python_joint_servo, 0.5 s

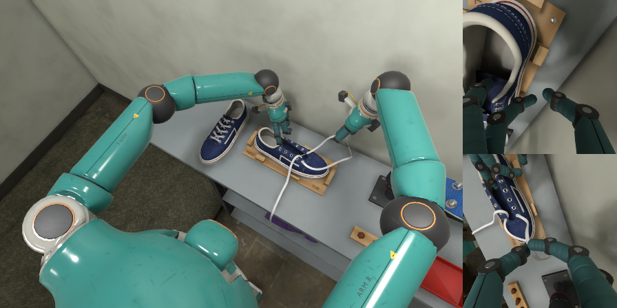R joints 98 35 -90 45 115 -80 45, 608 -130 956, -4 17 -98, 95 -30 -9, 14, tips 0 -17 146, 12 -8 134, -12 37 146. L joints 89 30 -88 55 -76 58 60, 610 45 863, 13 -28 -95, 93 37 2, 39, tips 0 12 145, 12 -75 146, -12 -12 146. Torso joints 485. Base. Camera 144 -131 1693, 31 31 -90, 54 -84 -10
right.servo_j([1.704, 0.606, -1.562, 0.790, 2.003, -1.392, 0.790])
right.gripper.move(0.014)
right.move_thumb(0.000, -0.017, 0.146)
right.move_index(0.012, -0.008, 0.134)
right.move_middle(-0.012, 0.037, 0.146)
left.servo_j([1.554, 0.528, -1.528, 0.956, -1.325, 1.011, 1.042])
left.gripper.move(0.039)
left.move_thumb(0.000, 0.012, 0.145)
left.move_index(0.012, -0.075, 0.146)
left.move_middle(-0.012, -0.012, 0.146)
torso.move(0.485)
base.move(0.000, 0.000, 0.000)

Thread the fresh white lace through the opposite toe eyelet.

right.servo_j([1.701, 0.543, -1.556, 0.707, 2.019, -1.456, 0.768])
right.gripper.move(0.013)
right.move_thumb(0.000, -0.016, 0.146)
right.move_index(0.012, -0.008, 0.133)
right.move_middle(-0.012, 0.038, 0.146)
left.gripper.move(0.035)
left.move_thumb(0.000, 0.013, 0.146)
left.move_index(0.012, -0.068, 0.148)
